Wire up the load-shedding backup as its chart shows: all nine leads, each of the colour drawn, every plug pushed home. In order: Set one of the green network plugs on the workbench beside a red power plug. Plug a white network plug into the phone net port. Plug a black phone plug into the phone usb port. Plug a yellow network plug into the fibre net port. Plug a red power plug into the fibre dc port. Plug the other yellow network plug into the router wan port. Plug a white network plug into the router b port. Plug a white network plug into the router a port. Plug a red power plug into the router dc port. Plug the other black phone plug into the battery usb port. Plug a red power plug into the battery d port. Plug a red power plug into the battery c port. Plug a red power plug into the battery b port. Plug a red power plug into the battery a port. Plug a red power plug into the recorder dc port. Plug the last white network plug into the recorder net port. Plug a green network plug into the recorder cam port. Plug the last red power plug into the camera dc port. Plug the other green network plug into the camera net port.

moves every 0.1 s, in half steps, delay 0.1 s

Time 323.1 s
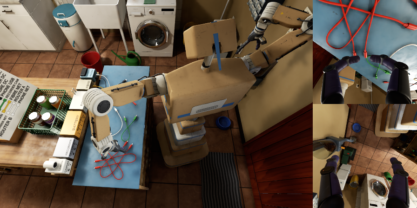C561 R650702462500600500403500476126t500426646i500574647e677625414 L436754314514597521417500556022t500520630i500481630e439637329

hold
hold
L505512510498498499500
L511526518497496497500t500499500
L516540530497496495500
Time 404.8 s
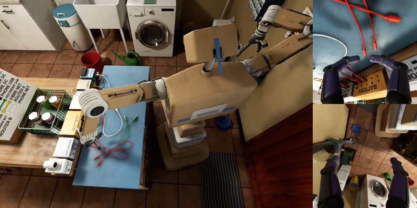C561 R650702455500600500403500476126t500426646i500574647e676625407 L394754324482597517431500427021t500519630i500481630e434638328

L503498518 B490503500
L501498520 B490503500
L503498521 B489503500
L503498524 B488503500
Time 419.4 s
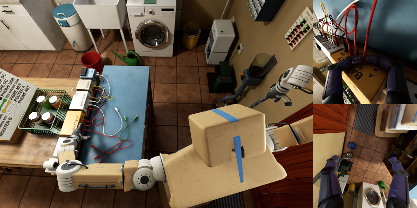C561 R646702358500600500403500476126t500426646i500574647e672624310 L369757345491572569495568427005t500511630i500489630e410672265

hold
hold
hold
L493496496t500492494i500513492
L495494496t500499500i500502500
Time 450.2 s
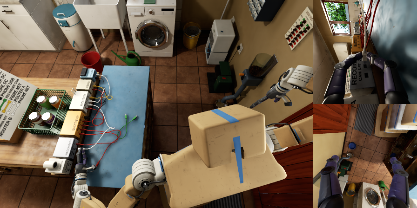C561 R645702358500600500403500476126t500426646i500574647e672624310 L376755309478513597510599489007t500511645i500488646e441717224

hold
hold
L502496501
hold
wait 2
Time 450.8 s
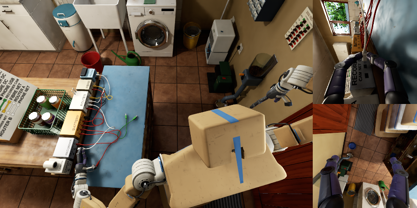C561 R645702358500600500403500476126t500426646i500574647e672624310 L376755309478513597510599489007t500511645i500488646e441717224

L498498499503500500500
L495498496506498500500
L493498496506498500500
L490500496504498501500
L490498499502500504500
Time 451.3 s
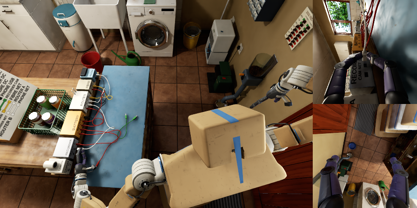C561 R645702358500600500403500476126t500426646i500574647e672624310 L375755309478510597510599492007t500511645i500488646e441718225

L490498499
L492500501500500503500
L493500499500500503500
L493498499500500503500
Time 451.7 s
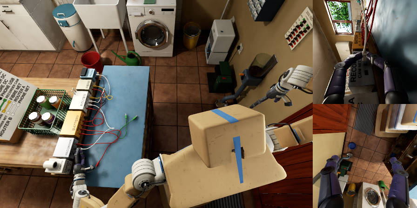C561 R645702358500600500403500476126t500426646i500574647e672624310 L373755309477509597508599493007t500511645i500488646e439718227

L494498500500500503500
L496498499500500503500
L496498499499500504500
L496498499499500504500
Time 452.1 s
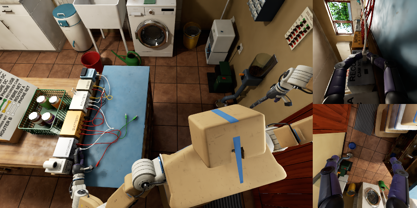C561 R645702358500600500403500476126t500426646i500574647e672624310 L371756309477508597506600493007t500511645i500488646e437717229

L496498499496500505500
L496498499
L494498500502498504500t500489495i500518492
L494498500t500486494i500521490
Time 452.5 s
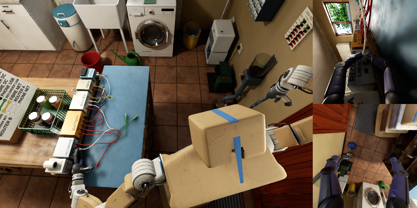C561 R645702358500600500403500476126t500426646i500574647e672624310 L370756309477510597503600491007t500511645i500488645e437717229

L493498499t500484492i500524487
L493498499t500482491i500527485
L492496501499500502500t500479489i500530482
L492496501496500502500t500477488i500533480
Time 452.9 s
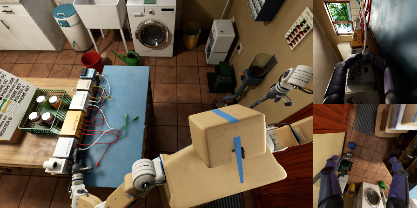C561 R645702358500600500403500476126t500426646i500574647e672624310 L369756309477508597502600492006t500511645i500489645e436717230

L492496501494500500500
L489496501
L489496501500498500500
L487496502504498501500
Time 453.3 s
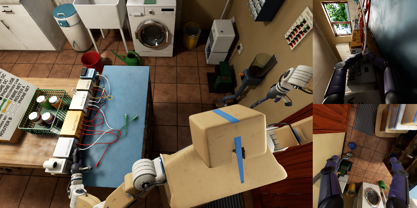C561 R646702358500600500403500476126t500426646i500574647e672624310 L369756309477511597502599489005t500511645i500489645e435716230

L486498501506498500500
hold
L489496501503500500500
hold
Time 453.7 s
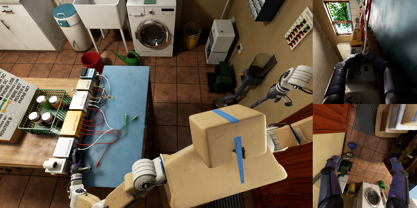C561 R646702358500600500403500476126t500426646i500574647e672624310 L368756309477508597503600492005t500511645i500489645e434717232

hold
L497496500497498500500t500482491i500525486
L500494500494498498500t500494497i500509496
L501494498491500495500t500501500i500499500
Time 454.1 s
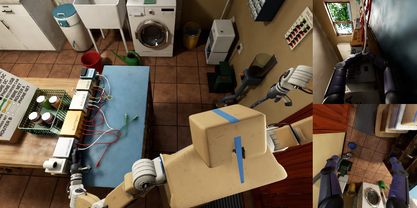C561 R646702358500600500403500476126t500426646i500574647e672624310 L368756309477509597503600492005t500511645i500489645e434717232

L501492496488500495500t500503500i500497500
L504492490487500497500
L506490481486502498500
L510486474479502500500
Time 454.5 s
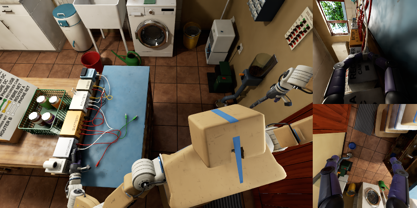C561 R645702358500600500403500476126t500426646i500574647e672624310 L368755308477517596506599484012t500515646i500487645e435714228

L514482472470502501500t500501500
L516476479465504504500t500502500i500498501
L516472488462504510500e501450466
L515470492461502511500t500502500i500498501
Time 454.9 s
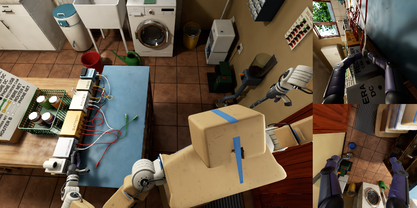C561 R645702358500600500403500476126t500426646i500574647e672624310 L370753303479536591505593464013t500516646i500486645e435705220

L515468492458502511500
L520466496448502510500i500499501
L524468500442502508500t500501500i500498500
L527468505434502506500i500498500
